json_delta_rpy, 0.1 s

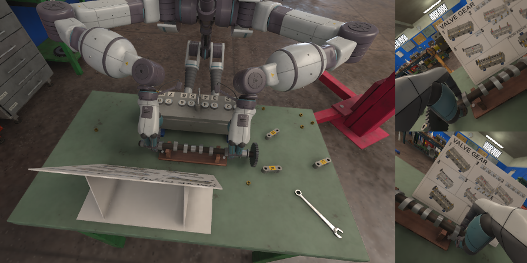R 794 -132 63, 9 1 -100, 100 -1 9, 4, tips 22 40 153, 24 74 155, 9 55 79. L 794 147 63, 9 0 -100, -100 0 -9, 5, tips 22 -39 153, 24 -75 155, 9 -55 79. Base. Camera 1171 38 651, -61 -3 -79, -9 100 3

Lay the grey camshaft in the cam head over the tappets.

{"right": {"position": {"x": 0.0, "y": 0.1, "z": 11.6}, "rotation": {"roll": -0.2, "pitch": 0.2, "yaw": 0.0}, "grip": 0.00}, "left": {"position": {"x": 0.0, "y": 0.1, "z": 12.0}, "rotation": {"roll": 0.1, "pitch": 0.3, "yaw": 0.1}, "grip": 0.00}}
